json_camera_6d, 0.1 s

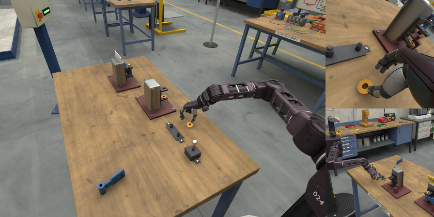R 125 53 963, -9 84 54, -85 -35 39, 37, tips 13 14 104, 20 64 106, 5 64 105, -8 34 55, -18 33 50. Base. Camera 681, 3 -77 -64
{"arm": {"position": [0.125, 0.053, 0.963], "rotation": [-0.516, 0.419, -0.747, -0.851, -0.347, 0.393], "gripper": 0.037, "thumb": [0.013, 0.014, 0.104], "index": [0.020, 0.064, 0.106], "middle": [0.005, 0.064, 0.105], "ring": [-0.008, 0.034, 0.055], "little": [-0.018, 0.033, 0.050]}, "base": [0.000, 0.000, 0.000]}

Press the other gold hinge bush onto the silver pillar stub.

{"arm": {"position": [0.128, 0.052, 0.969], "rotation": [-0.517, 0.419, -0.747, -0.851, -0.349, 0.394], "gripper": 0.038, "thumb": [0.013, 0.014, 0.105], "index": [0.020, 0.064, 0.106], "middle": [0.005, 0.064, 0.105], "ring": [-0.008, 0.034, 0.055], "little": [-0.017, 0.033, 0.050]}, "base": [0.000, 0.000, 0.000]}
